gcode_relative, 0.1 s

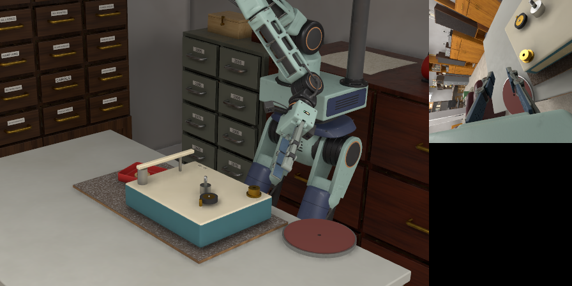R 496 356 159, 77 41 -48, -6 -71 -71, 34. Base. Camera 1704 1394 828, -64 -68 -36, -73 68 2

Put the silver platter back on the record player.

G91 G1 X-12.8 Y7.8 Z-1.2 A3.3 B-0.9 C-1.9 S34.4
